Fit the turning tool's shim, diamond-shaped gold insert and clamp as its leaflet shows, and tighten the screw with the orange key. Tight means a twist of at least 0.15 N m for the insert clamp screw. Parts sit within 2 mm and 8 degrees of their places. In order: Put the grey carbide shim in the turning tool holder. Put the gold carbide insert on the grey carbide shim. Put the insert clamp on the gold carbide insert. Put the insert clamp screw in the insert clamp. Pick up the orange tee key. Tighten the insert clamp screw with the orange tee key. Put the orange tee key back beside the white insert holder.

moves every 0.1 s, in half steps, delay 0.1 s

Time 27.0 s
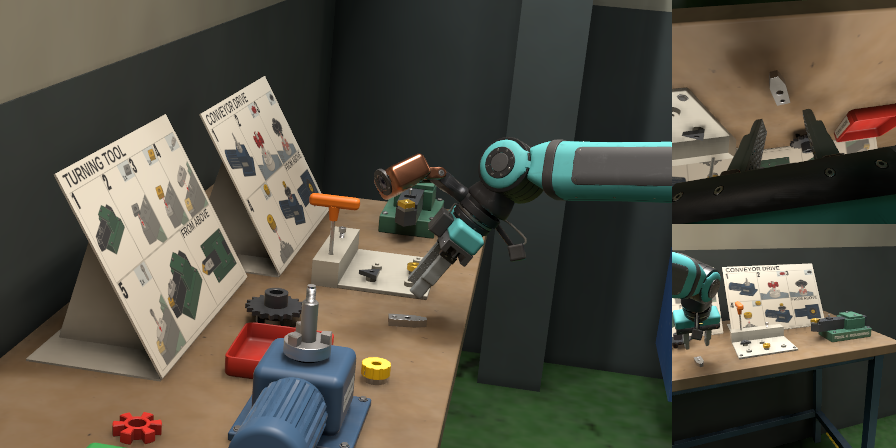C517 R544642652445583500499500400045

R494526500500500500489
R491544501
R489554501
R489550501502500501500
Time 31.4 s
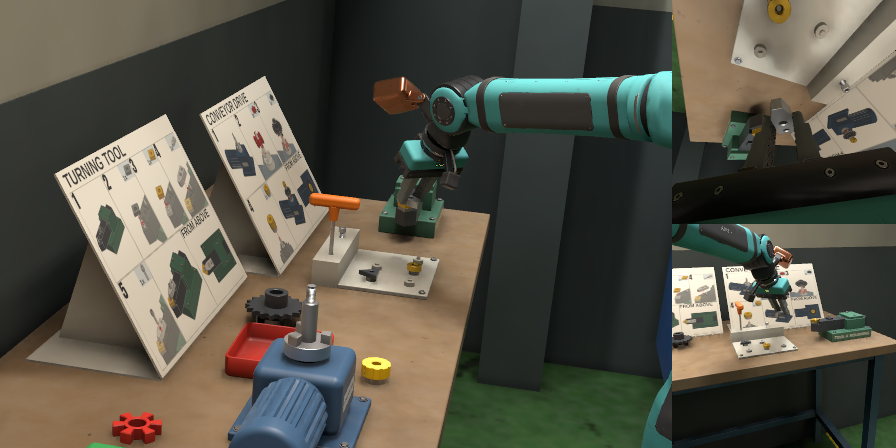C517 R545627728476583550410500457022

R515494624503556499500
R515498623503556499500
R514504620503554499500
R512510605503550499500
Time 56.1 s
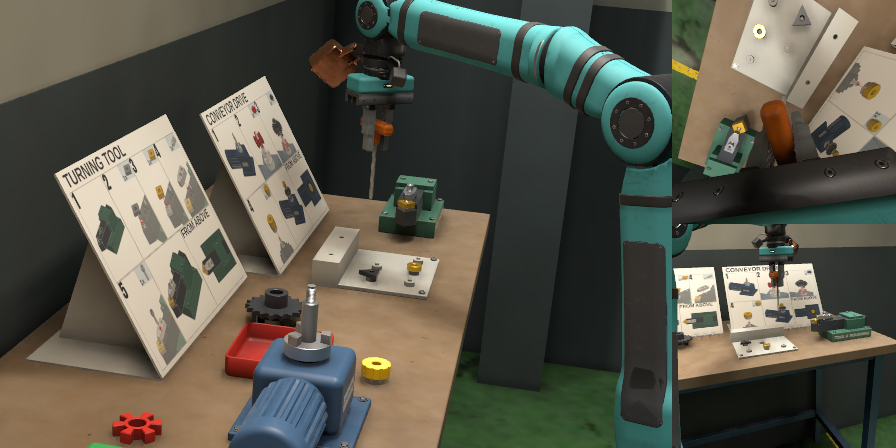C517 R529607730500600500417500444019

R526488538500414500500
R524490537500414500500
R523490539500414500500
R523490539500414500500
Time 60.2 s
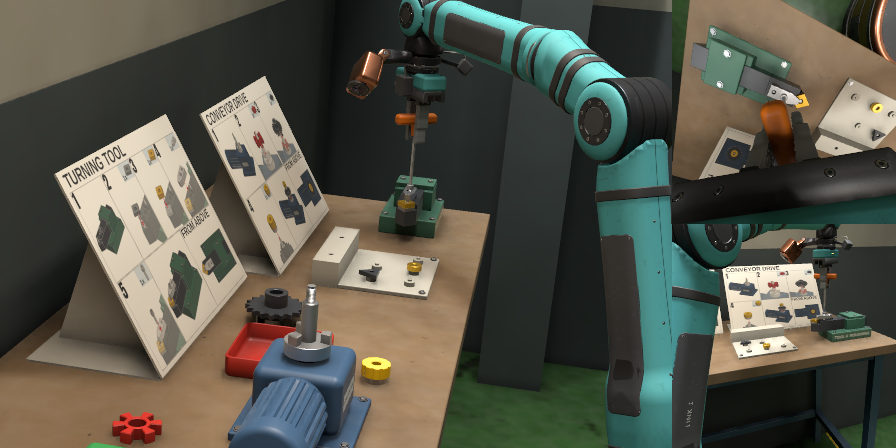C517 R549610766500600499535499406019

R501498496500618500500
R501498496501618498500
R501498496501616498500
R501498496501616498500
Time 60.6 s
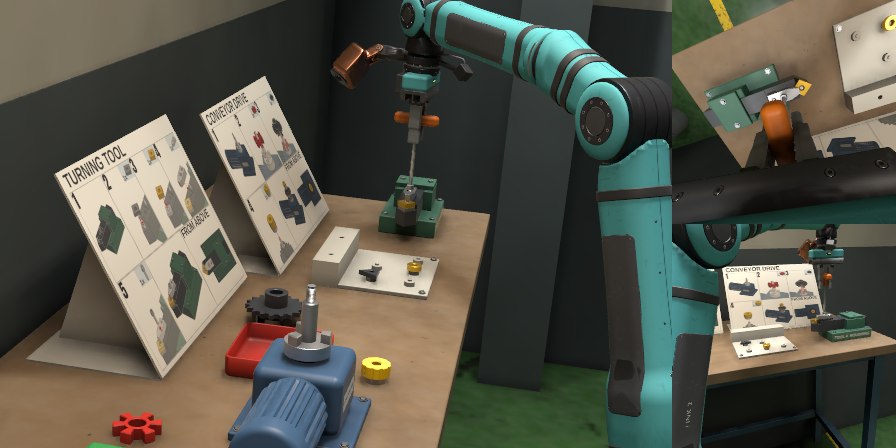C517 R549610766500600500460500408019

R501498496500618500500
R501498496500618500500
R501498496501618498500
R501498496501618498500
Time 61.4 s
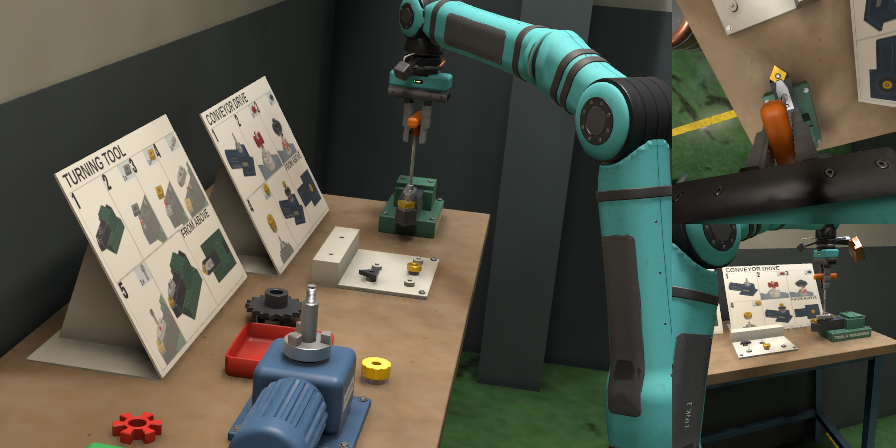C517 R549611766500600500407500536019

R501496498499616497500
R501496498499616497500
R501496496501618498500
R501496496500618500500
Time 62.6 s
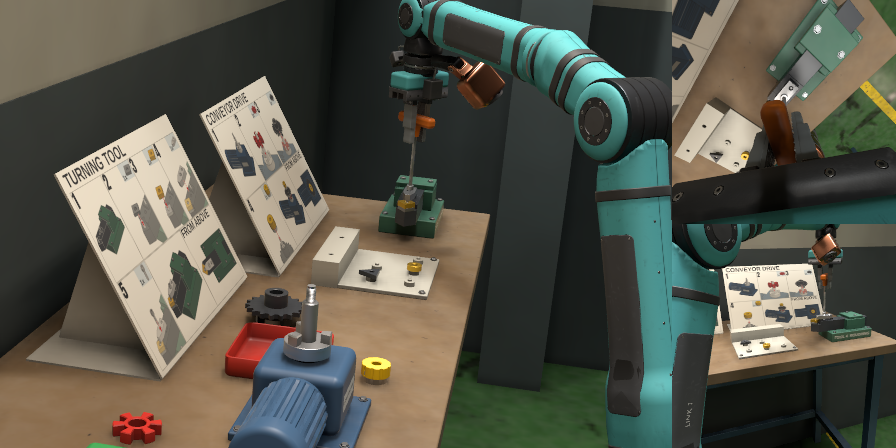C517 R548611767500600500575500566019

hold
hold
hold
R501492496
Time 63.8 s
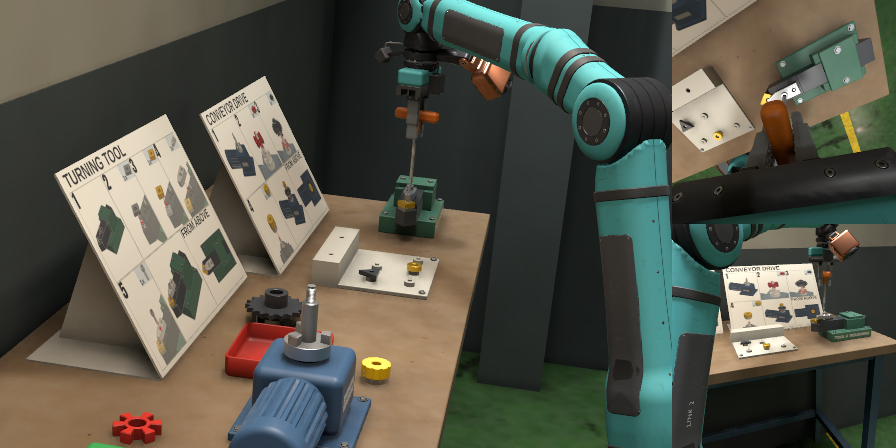C517 R548608766501600499533501595019

R501496496502384501500
R501496496500384500500
R501498496500382500500
R503498497502382501500
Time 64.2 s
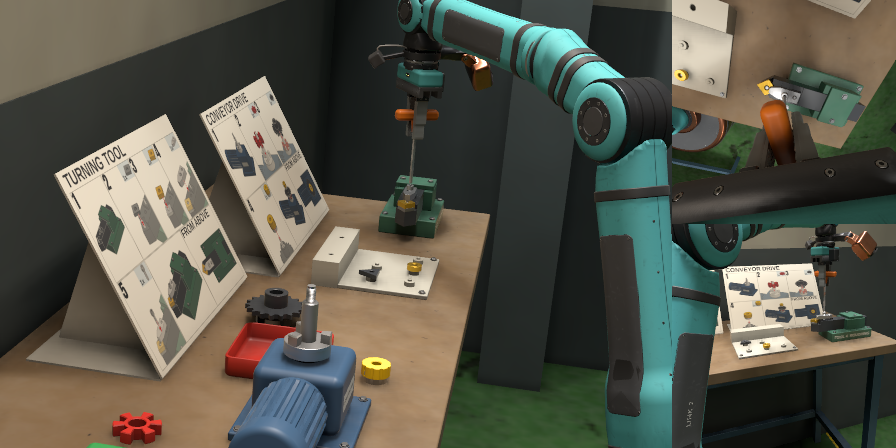C517 R548608766501600499459501591019

R503496497501382503500
R503494497501384503500
R501496496500384500500
R501496496500382500500
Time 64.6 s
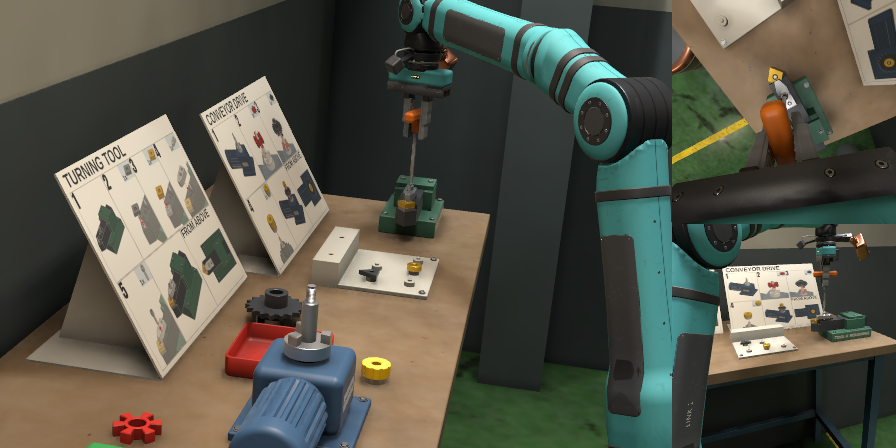C517 R549608766500600500407500537019

R503496497500382500500
R503496497499382502500
R503496497499384502500
R503498499499384502500
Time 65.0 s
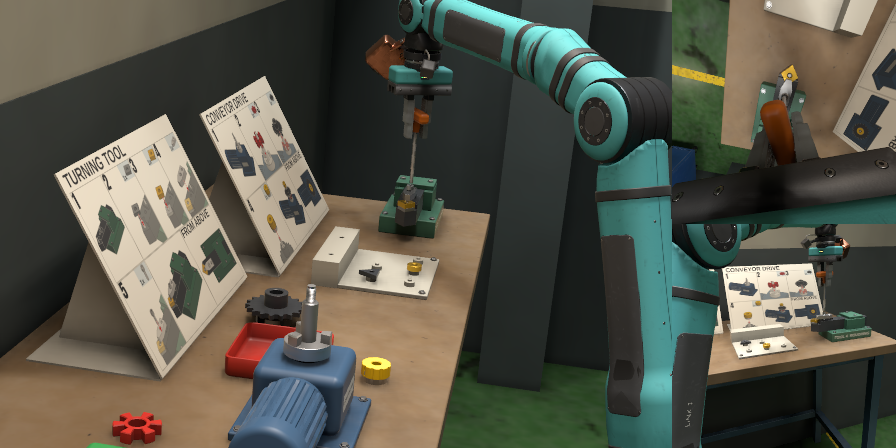C517 R549608766501600500407501462019

R503496499499384502500
R503496499499382502500
R503496499500382500500
R503496499500382500500
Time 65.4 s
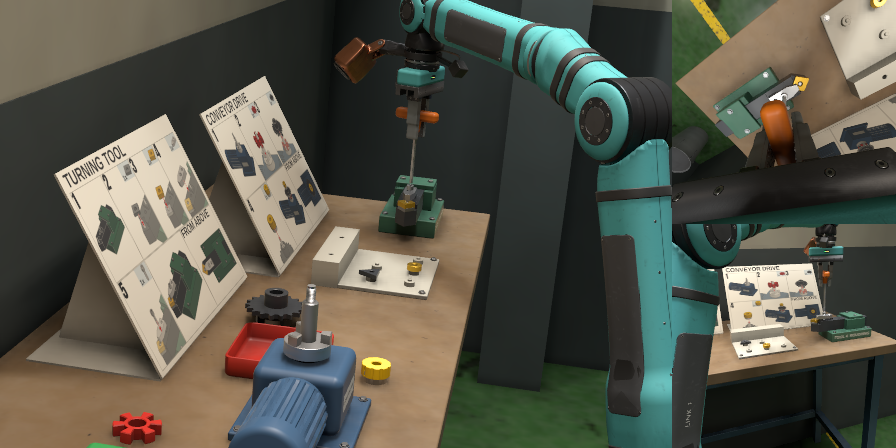C517 R549608766500600500459500409019

R501498498500384500500
R501496498500384500500
R501496498498382499500
R501496498498382499500
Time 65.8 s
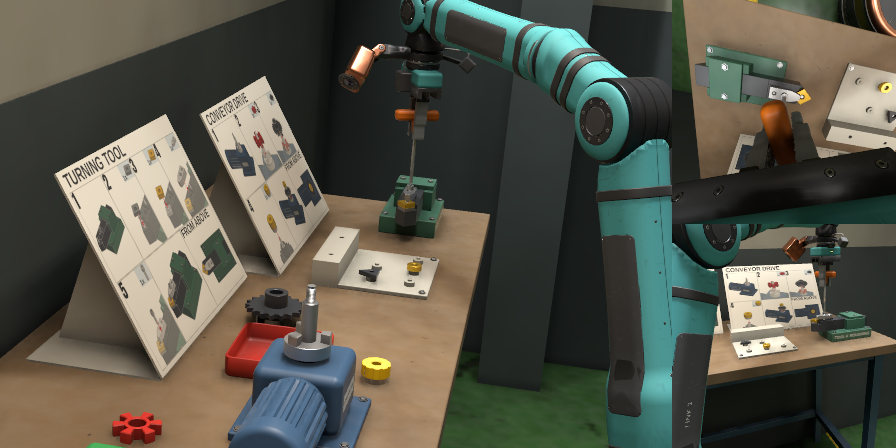C517 R549608766500600501533501406019

R501498498498382499500
R501498498500384500500
R501496498500390500500
R501496498500426500500
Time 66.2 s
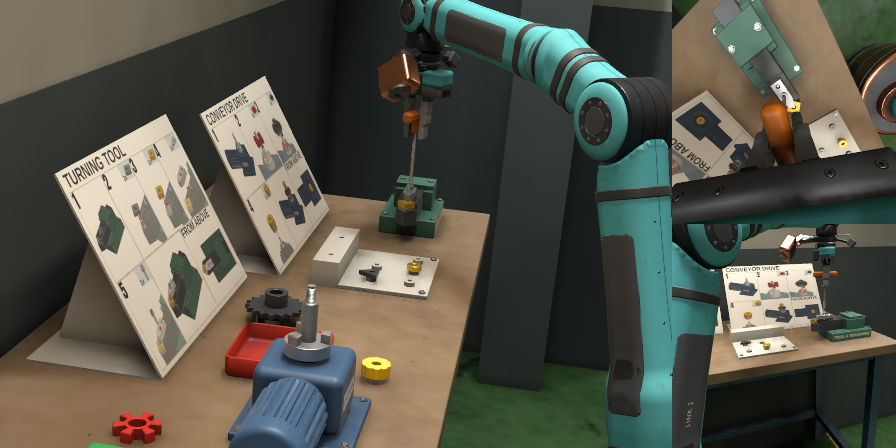C517 R549609766499600500589500454019

hold
R501496498501492498500
hold
R501496496
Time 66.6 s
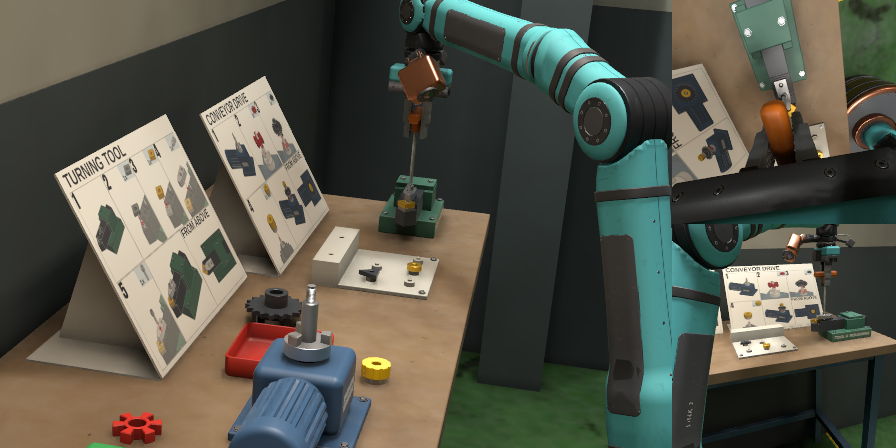C517 R549608767500600500597500477019

hold
R503498497499502502500
R503500499
R503502499
R501504498
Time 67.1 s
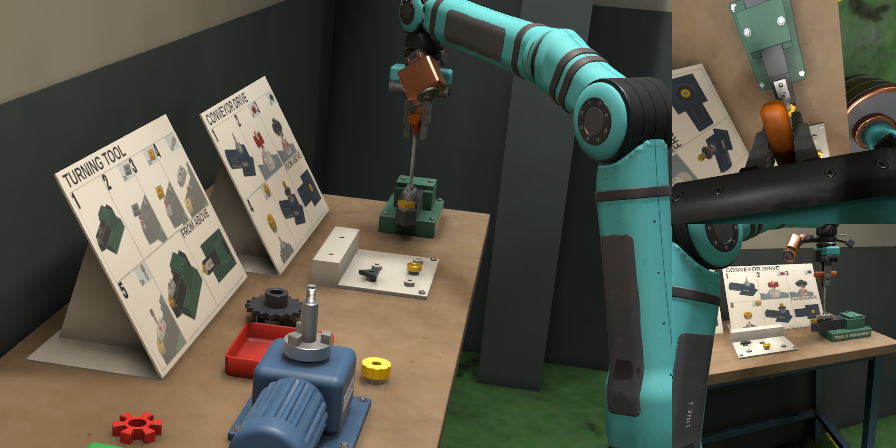C517 R549609767500600499597500476019

R501504496
R501506496500508500500
R501502496500542500500
R503500497500582500500
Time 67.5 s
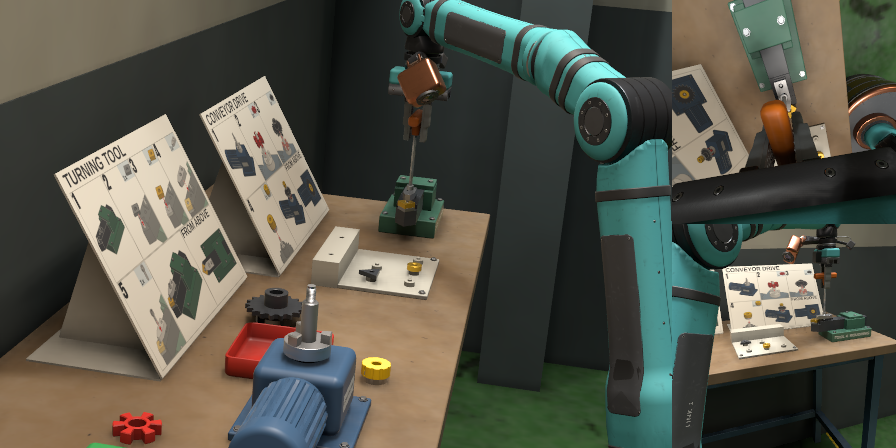C517 R549610767499600499597500475019

R503498497500608500500
R503498497500616500500
R503498497500618500500
R503498497500618500500
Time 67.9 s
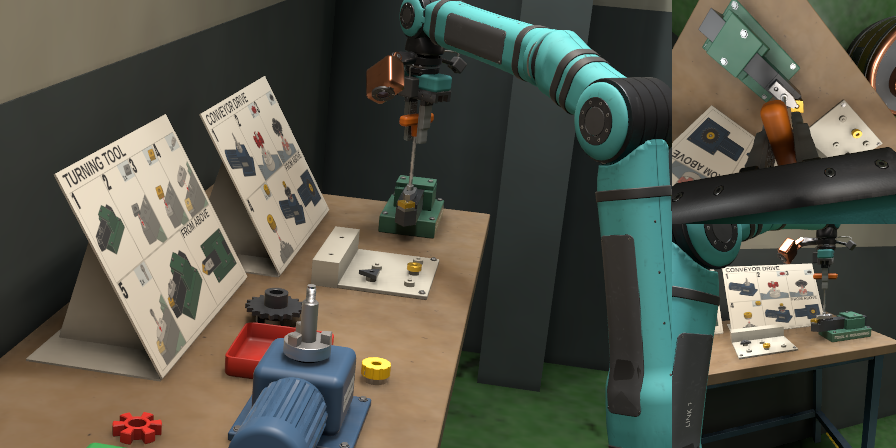C517 R549611767499600500565500424019

R503498497502618501500
R501498496503616499500
R501498496501616498500
R501498496501616498500
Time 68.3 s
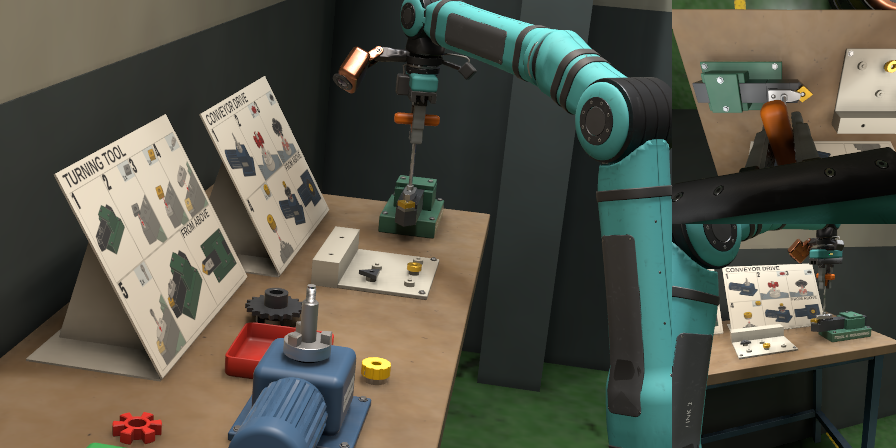C517 R549611766499600500495500400019

R503498497500618500500
R502498494503618499500
R501498496501618498500
R501498496501616498500
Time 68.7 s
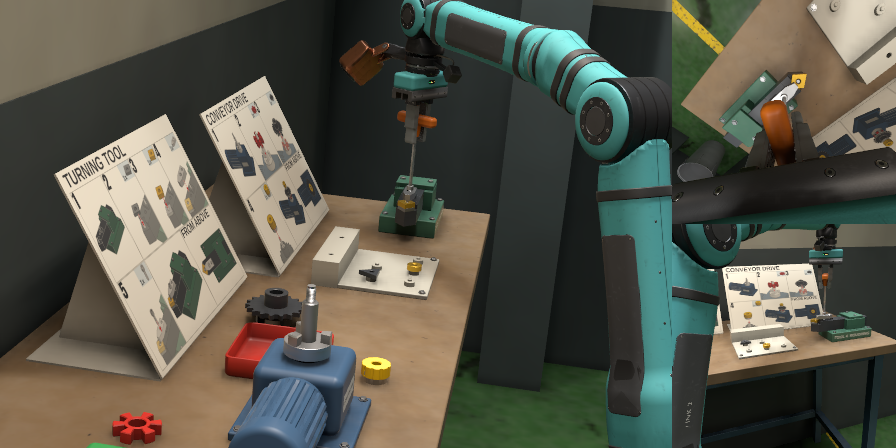C517 R549611766499600500427499431019

R501498496501616498500
R501498496501618498500
R501496496501618498500
R501496498499618497500
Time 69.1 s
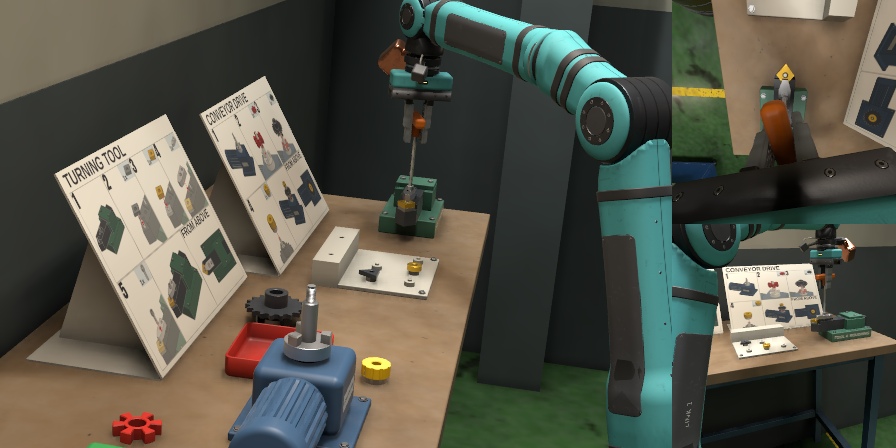C517 R549611766500600500400500501019

R501496498499616497500
R501496498499616497500
R501496496501616498500
R501496496501616496500
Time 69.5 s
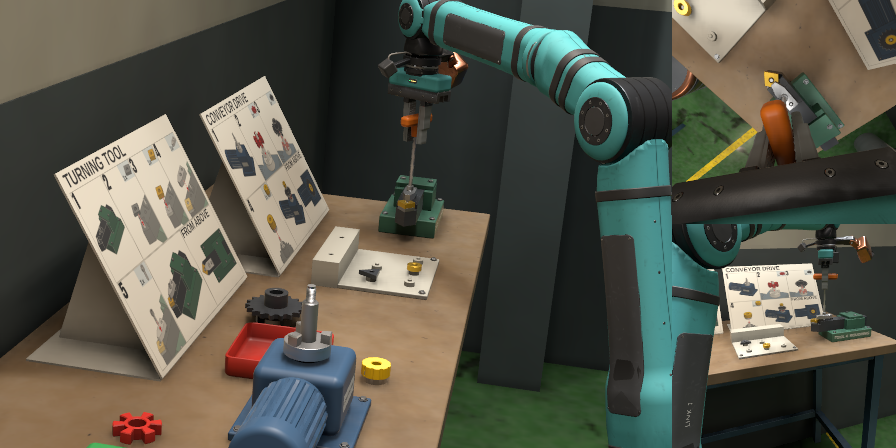C517 R549611766500600500428500569019

R501496498499616497500
R501496498499616497500
R503496499498618499500
R503496499501618498500
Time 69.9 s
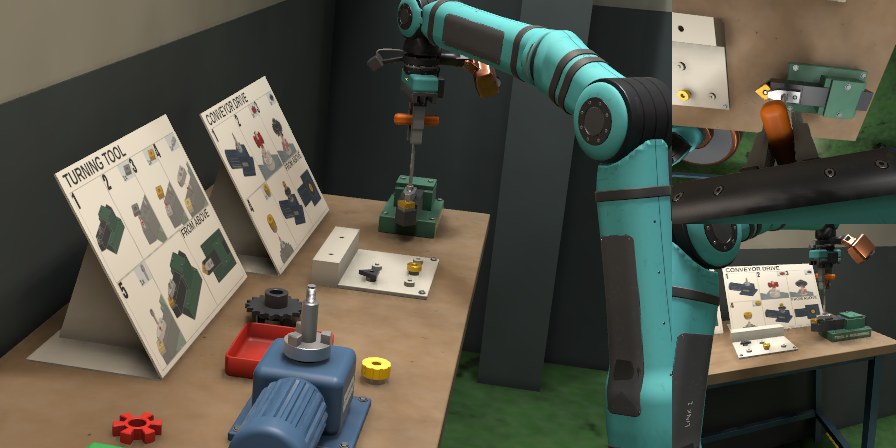C517 R548611766500600500495500600019

R503496499500618500500
R503496499500610500500
R503496499500574500500
R503496497500534500500
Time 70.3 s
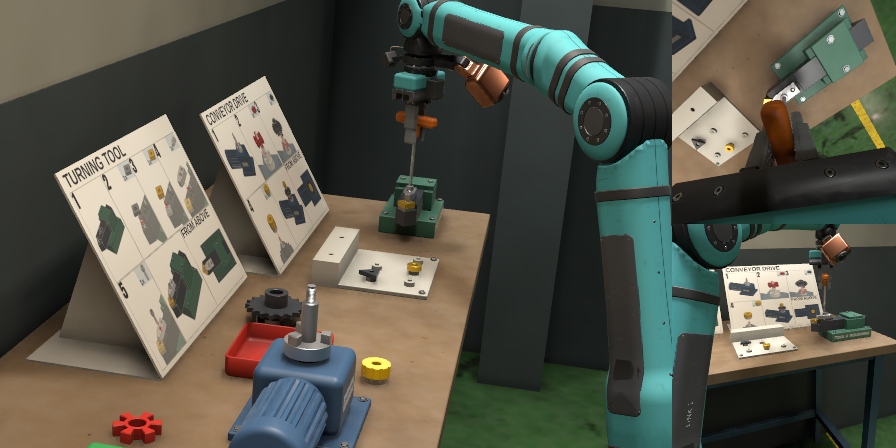C517 R548611766500600500565500576019

hold
hold
hold
R501492498499500497500
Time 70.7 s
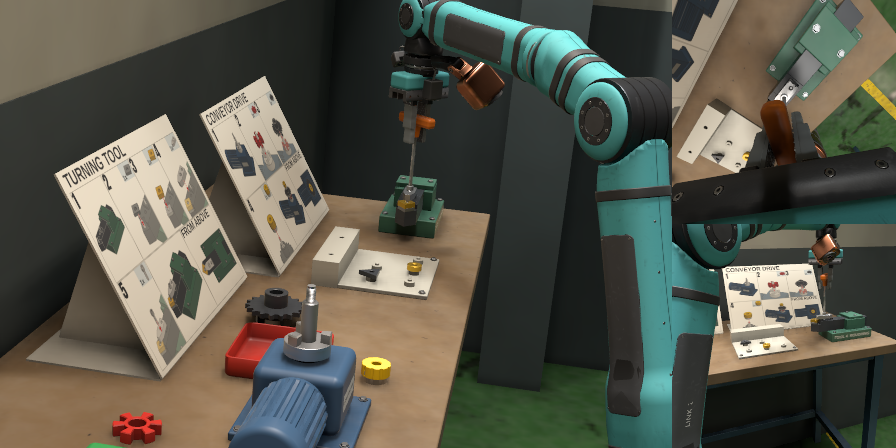C517 R549611766500600500576500565019

R501488498
R501484496
R501484496500494500500
R501490496499458502500
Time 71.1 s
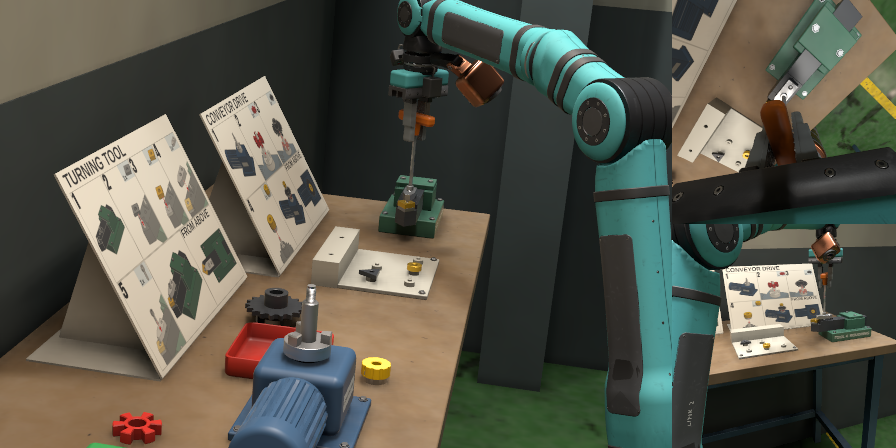C517 R549610767501600499576500565019

R501494498499418502500
R501496498502392501500
R501496496502386501500
R501496496502384501500
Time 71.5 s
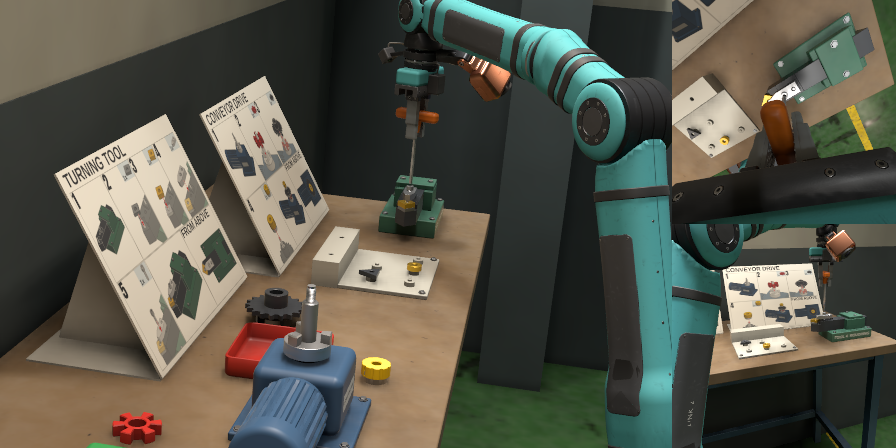C517 R548609767500600499542501591019

R501498496500384500500
R501498496502384501500
R501496496502382501500
R504496495502382501500
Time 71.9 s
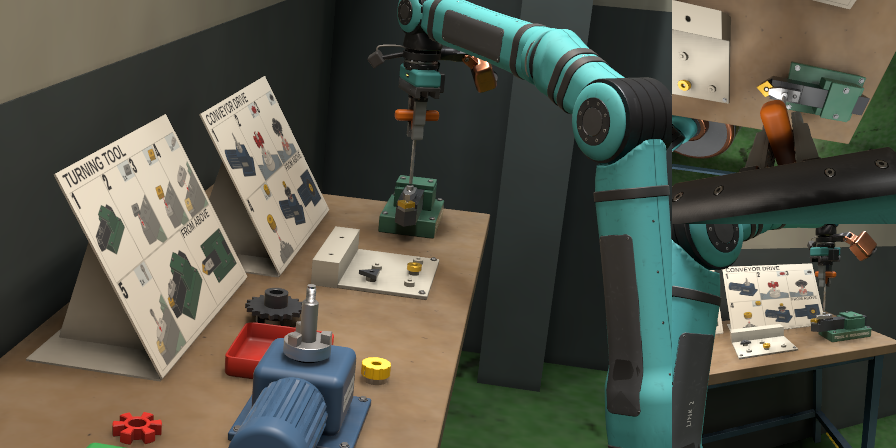C517 R548609766501600499468501595019

R503496497502382501500
R503496497500384500500
R501496496500384500500
R501496496500384500500
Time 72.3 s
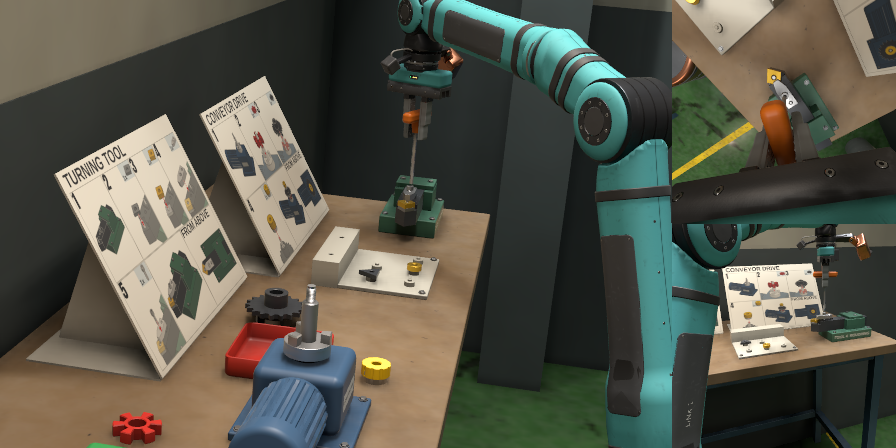C517 R549609766501600500411501546019

R503496497499382502500
R503496499499382502500
R503496499499382502500
R503496499499384502500
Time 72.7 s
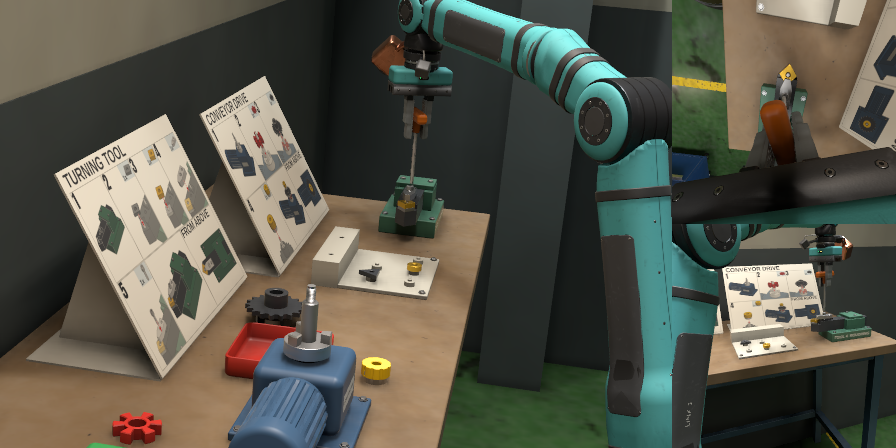C517 R549609766501600500404501472019

R503496499500384500500
R503496499500384500500
R501498498500382500500
R501496498499382502500
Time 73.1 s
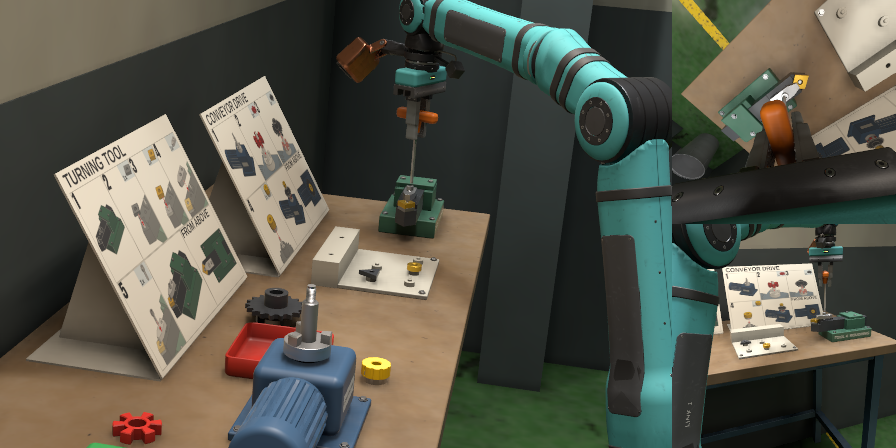C517 R549609766501600501449501414019

R503496499497382501500
R503496499498384499500
R501498498500384500500
R501496498500382500500
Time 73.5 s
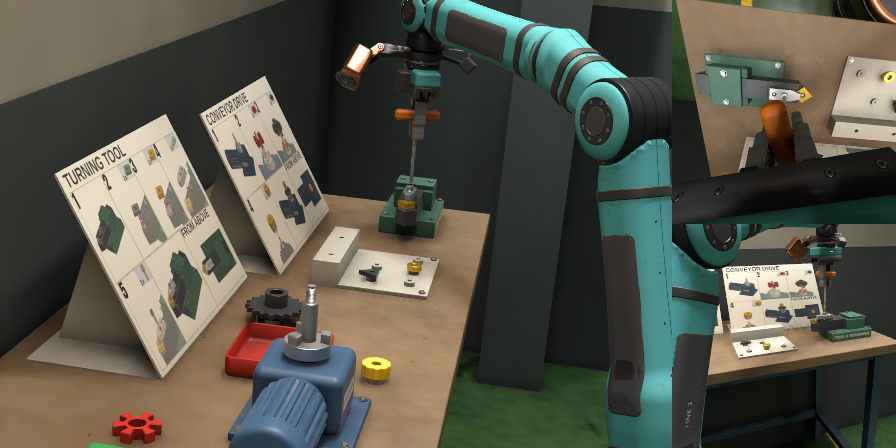C517 R549609767499600500523500403019

R501496498500382500500
R501496498499382497500
R501498498501390498500
R501496496501426498500
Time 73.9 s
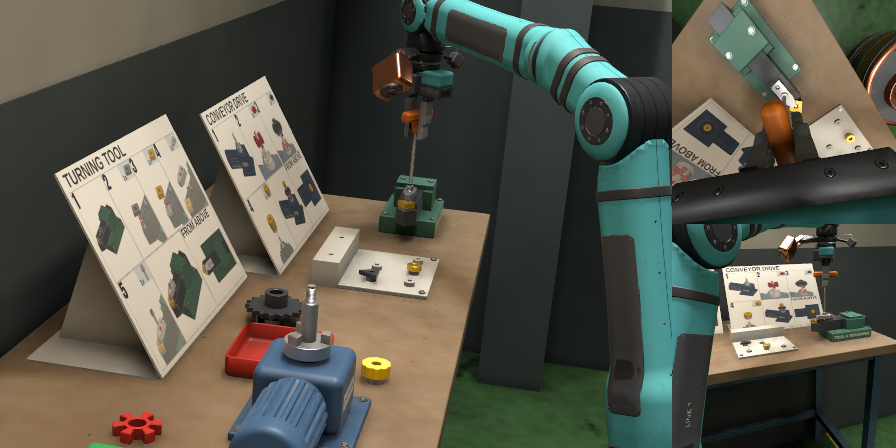C517 R549609767499600500584501446019

R501496496500466500500
hold
hold
hold
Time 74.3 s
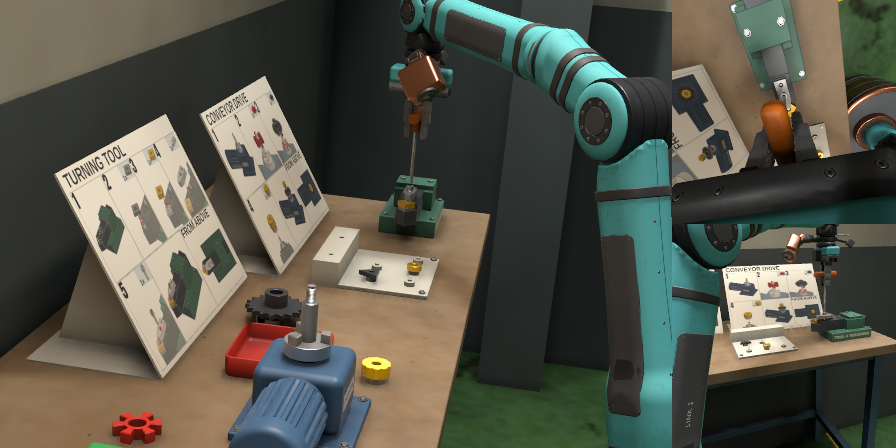C517 R549609767500600500597500476019

R501498498500500500500
R501500498
R501502498
R501504498
R501506496
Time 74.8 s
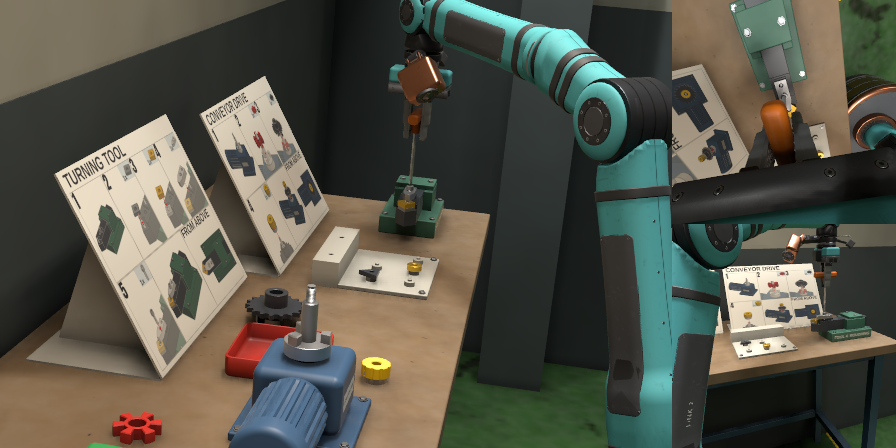C517 R549609767500600499597500476019

R501506496500506500500
R503504497500542500500
R503500499500582500500
R503498499500610500500
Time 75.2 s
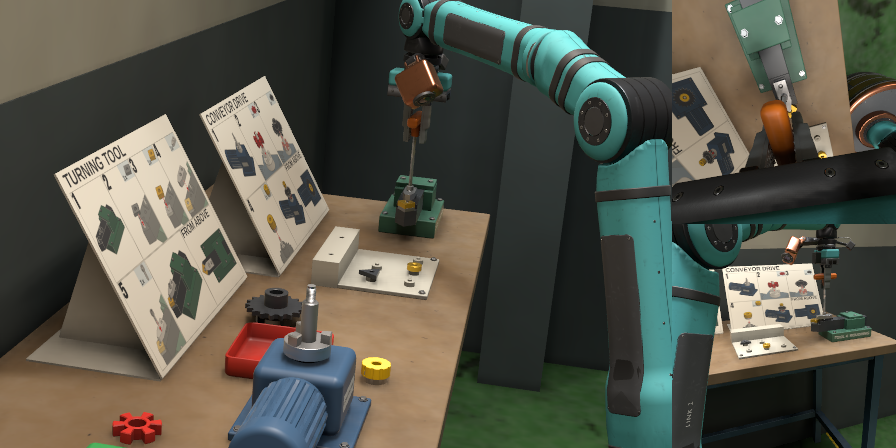C517 R549611767500600499595500468019

R503498497500616500500
R503498497502616501500
R501498496502616501500
R501498496502618501500
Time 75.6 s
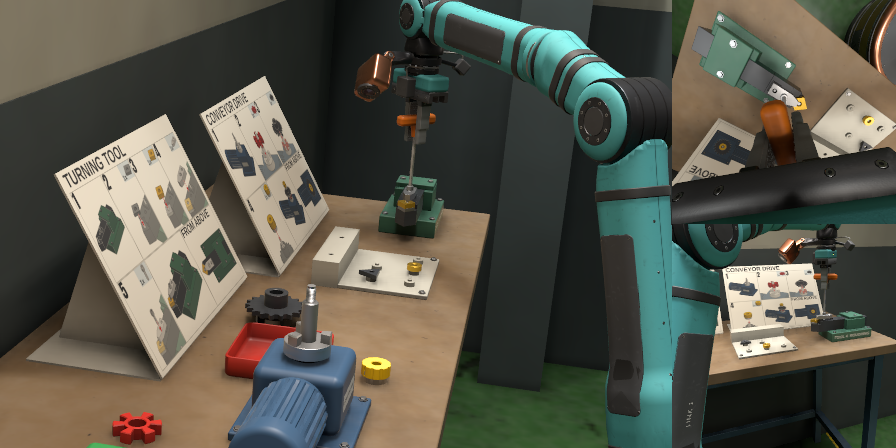C517 R549611767500600499550500413019

R501498496502618501500
R501498496502618501500
R501498496502616501500
R501498496500616500500
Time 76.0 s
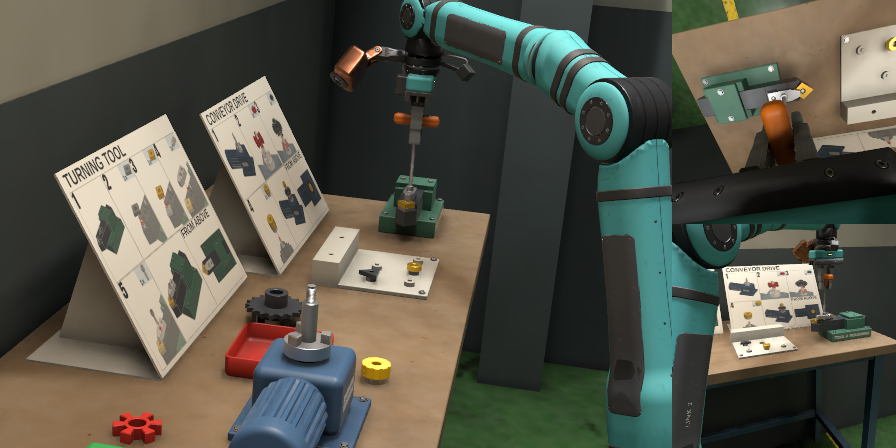C517 R549611766499600500476500403019

R501498496500616500500
R501498496500618500500
R501498496501618498500
R501498496501618498500
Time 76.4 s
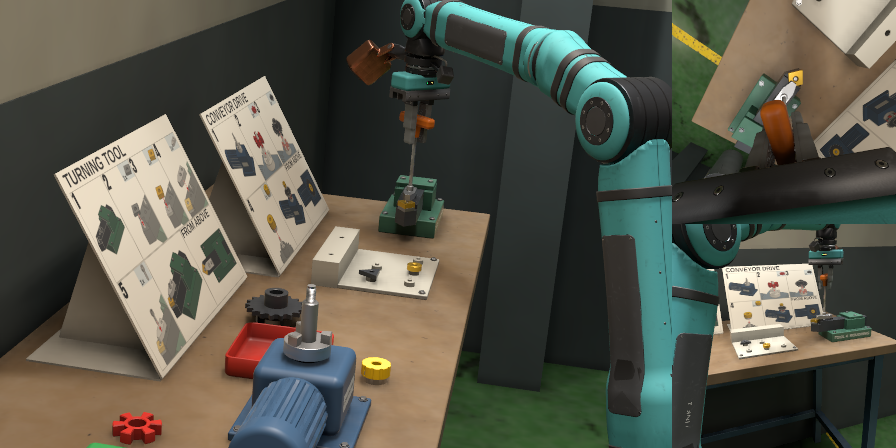C517 R549611766499600500416499446019

R501498498501616498500
R501498498501616498500
R499498497501616498500
R501498498501618498500
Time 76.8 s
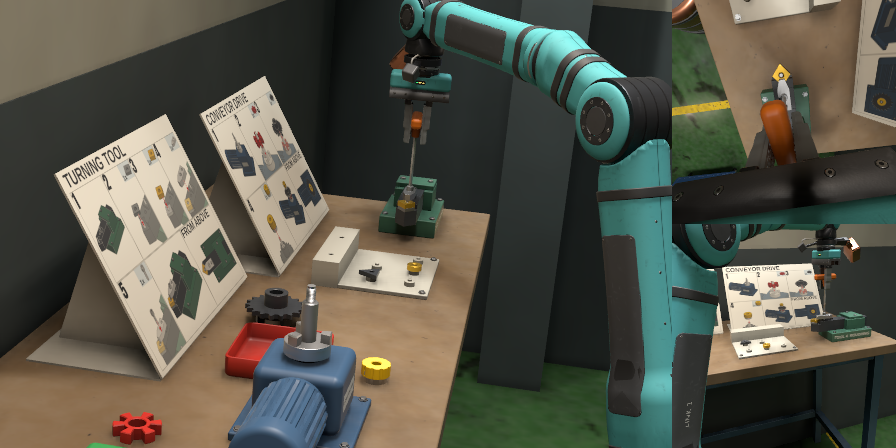C517 R549611766500600500402500519019

R501498498500618500500
R501496498500618500500
R501496498500616500500
R501496498501616498500
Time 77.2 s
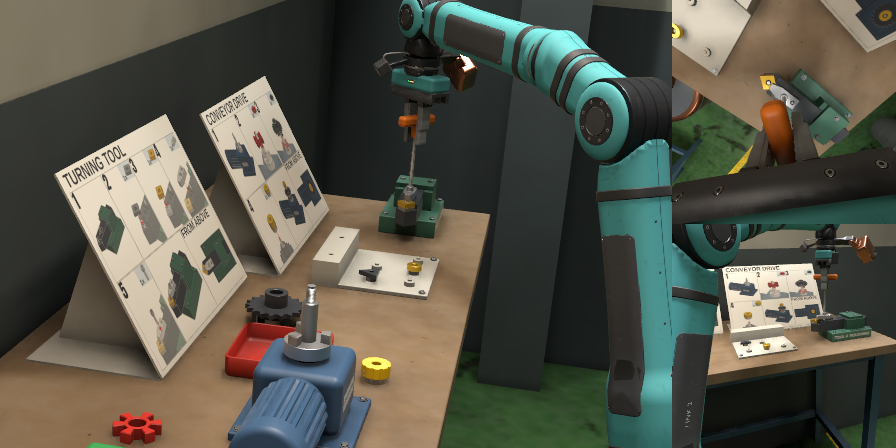C517 R549611766500600500443500582019

R501496498500618500500
R501496498500618500500
R501496498500618500500
R501496498500616500500
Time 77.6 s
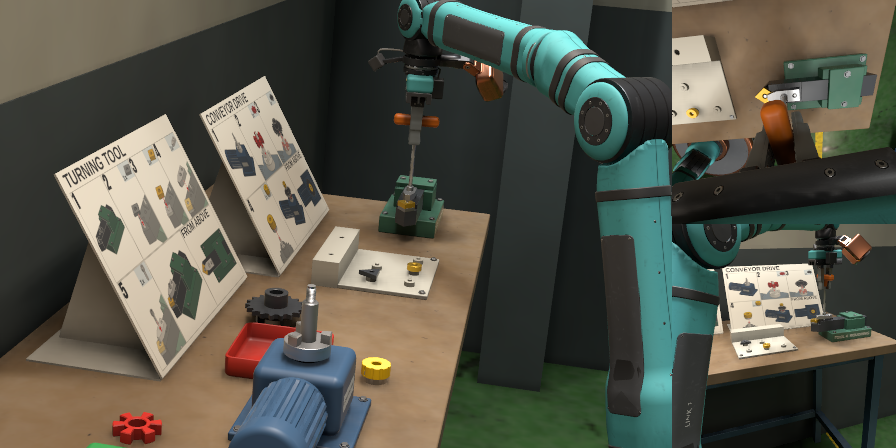C517 R548611766500600500515500599019

R503496499500610500500
R503496499499574502500
R503496499499534502500
R501496498500508500500
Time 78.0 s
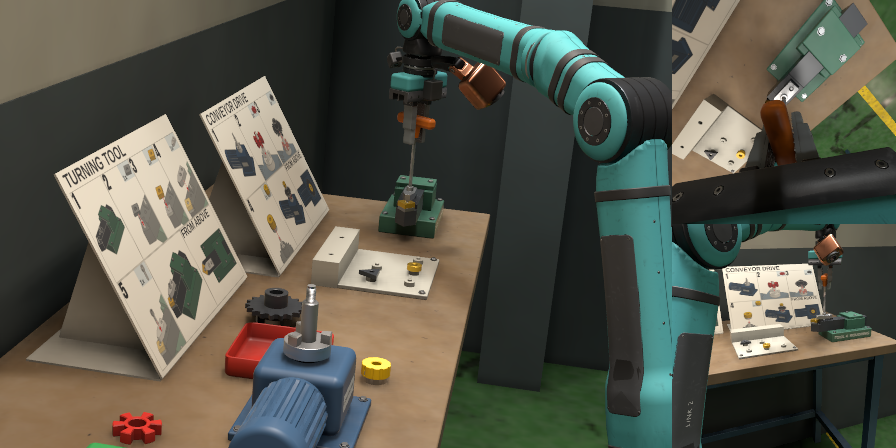C517 R548611767501600500574500568019

hold
hold
R501492498
R501488498
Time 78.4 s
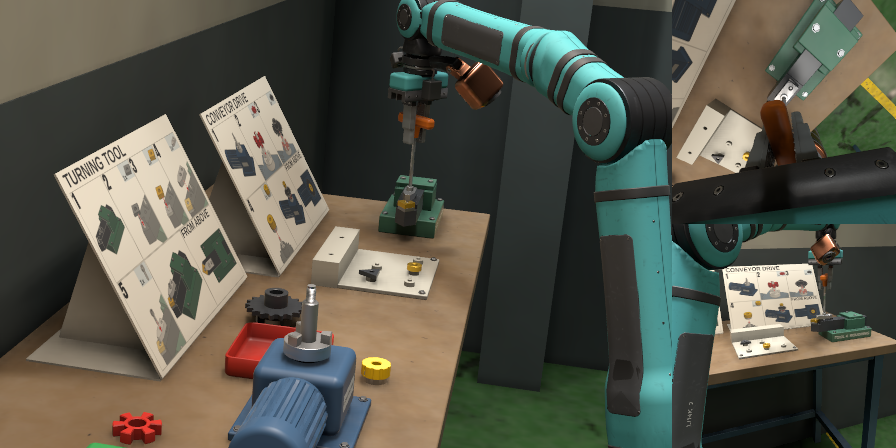C517 R548611767501600499576500565019

R501484498
R501484496502492501500
R501490496500458500500
R501494496500418500500
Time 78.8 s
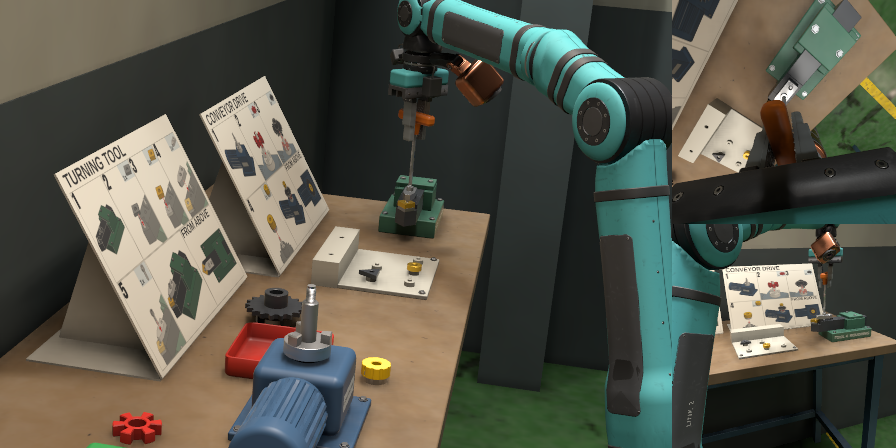C517 R548609767501600500575500566019

R501496498500392500500
R501496496500384500500
R501496496502384501500
R501496496502384501500
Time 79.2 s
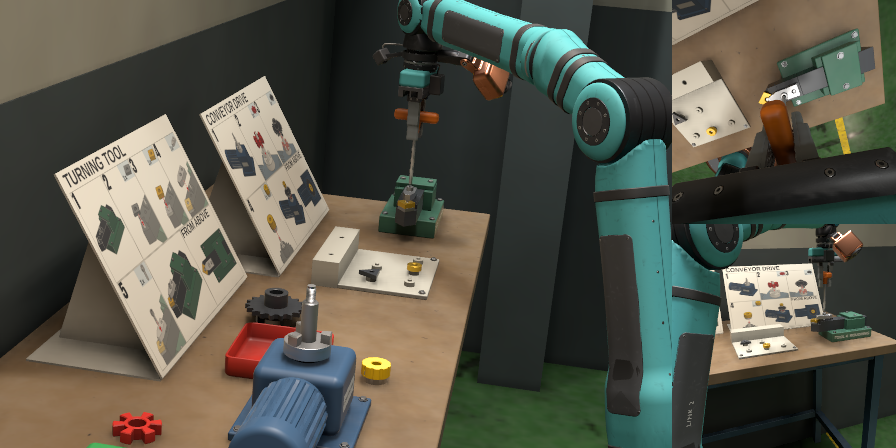C517 R548609767501600499524501597019

R503496497502384501500
R503496497502382501500
R501496496502382501500
R501496496502382501500
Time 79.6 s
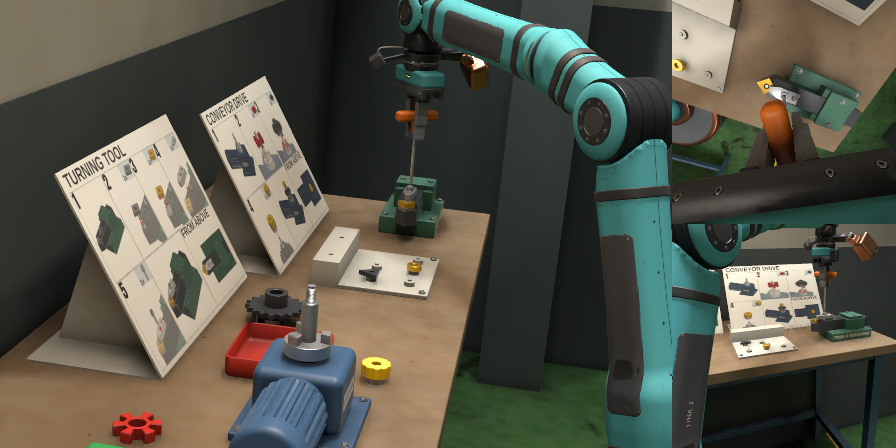C517 R549609766501600500451500587019

R501496496500384500500
R503496497500384500500
R503496497500384500500
R503496497502382501500
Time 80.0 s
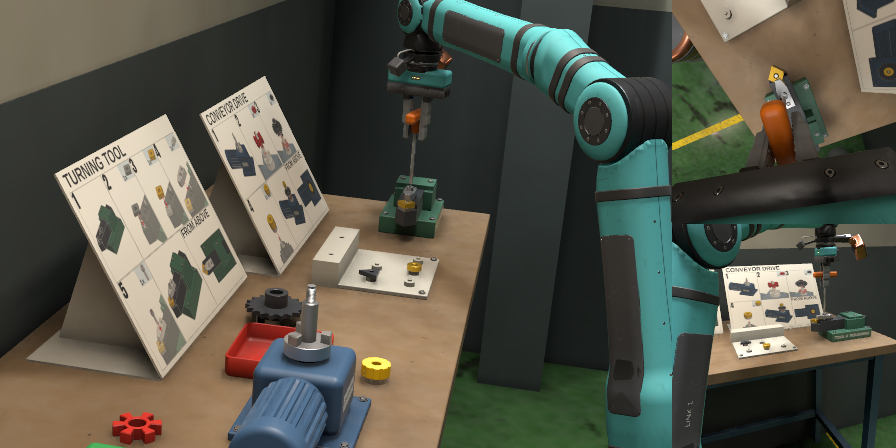C517 R548609766501600500404501529019

R503496497499382502500
R503498499499382502500
R503498499499384502500
R503498499500384500500
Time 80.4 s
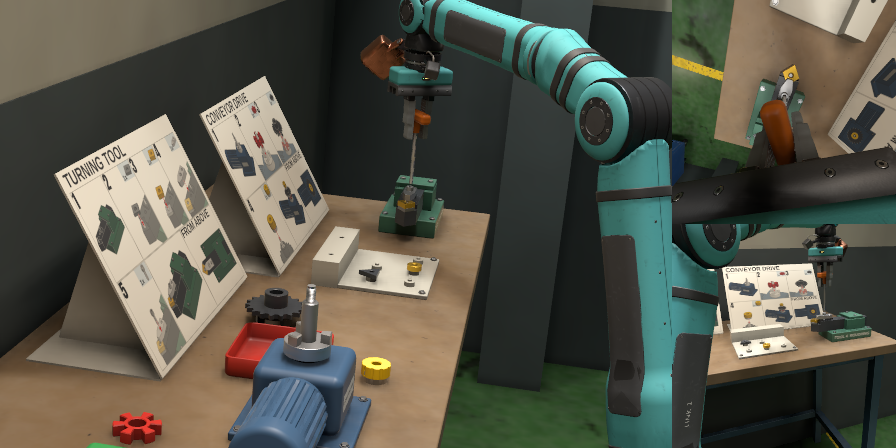C517 R549609766500600501411500455019

R501496496500382500500
R501496498500382500500
R501496498500382500500
R503496499498384499500
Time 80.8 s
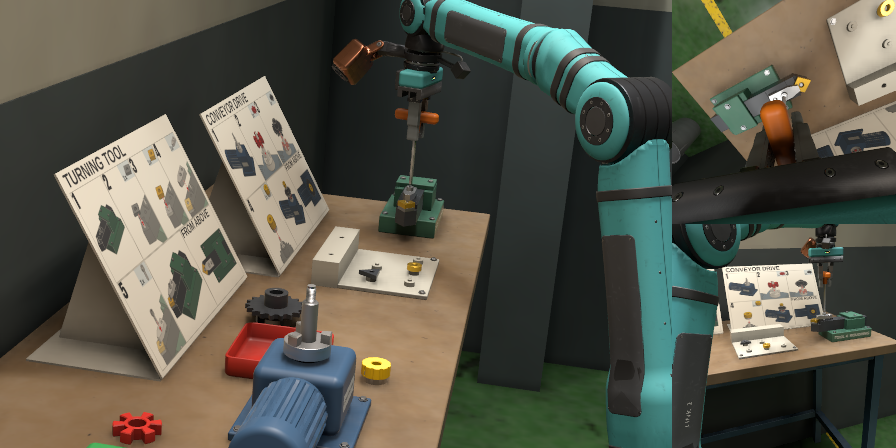C517 R549609766500600501467501406019

R503496499498384499500
R501496498498384499500
R501496498500382500500
R501496498500382500500
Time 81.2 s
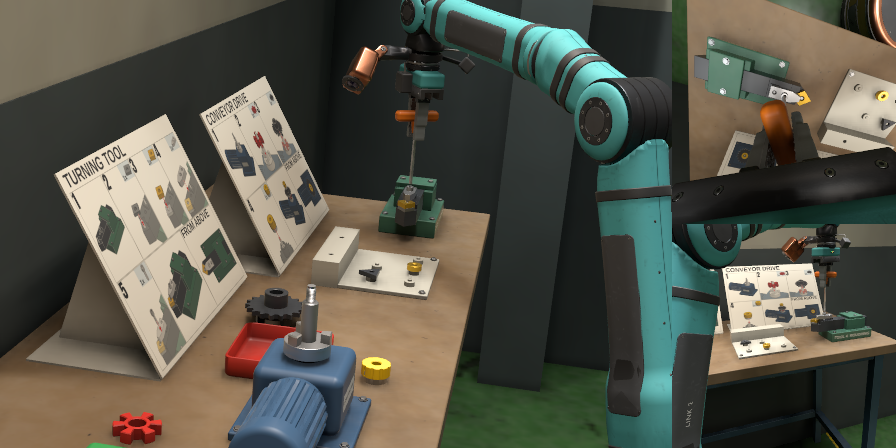C517 R549609767499600500541500409019

R501496498500382500500
R501498498501390498500
R501498498501426498500
R501496498501466498500
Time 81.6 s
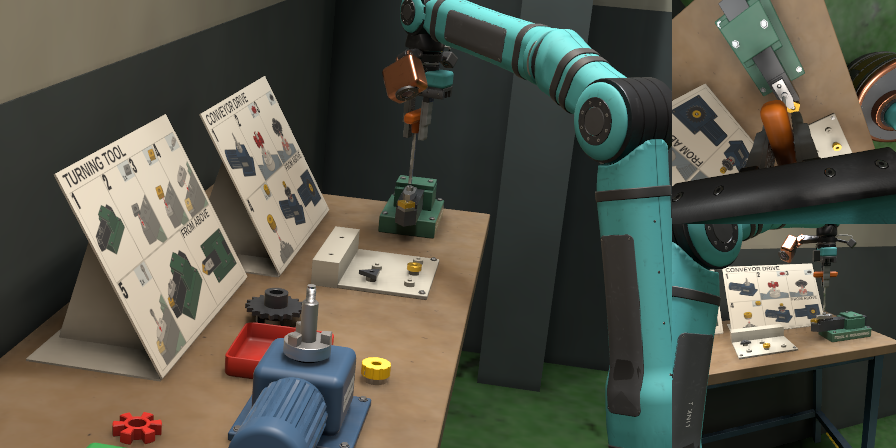C517 R549609767499600500592501462019

hold
hold
hold
R501500496
R502502494497500501500
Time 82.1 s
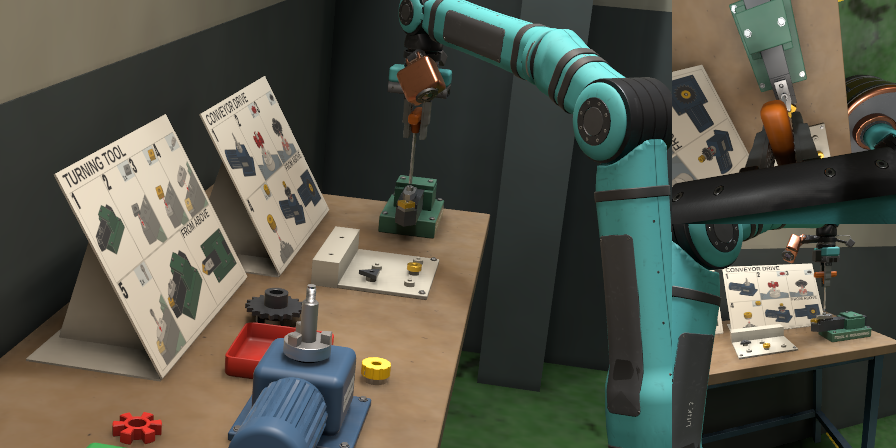C517 R549609767500600500597500476019

R501502496
R503504497
R503506499
R501506496502506501500
